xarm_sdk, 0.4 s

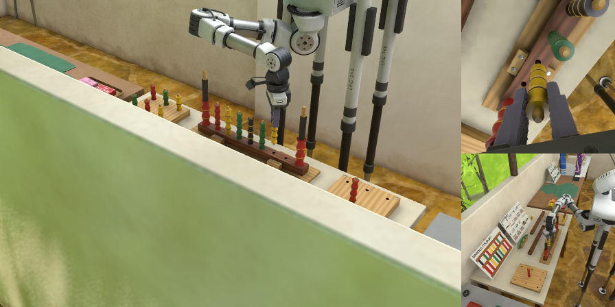R 538 95 168, 0 0 -100, -70 -71 0, 20. Base. Camera 1873 991 1139, -64 -52 -57, -63 78 0
arm.set_servo_cartesian([537.9, 95.3, 167.6, 179.9, -0.1, -44.5])
arm.set_gripper_position(153)
base.move(0.0, 0.0, 0.0)

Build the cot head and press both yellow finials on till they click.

arm.set_servo_cartesian([537.5, 95.7, 133.6, 179.9, -0.1, -44.5])
arm.set_gripper_position(1)
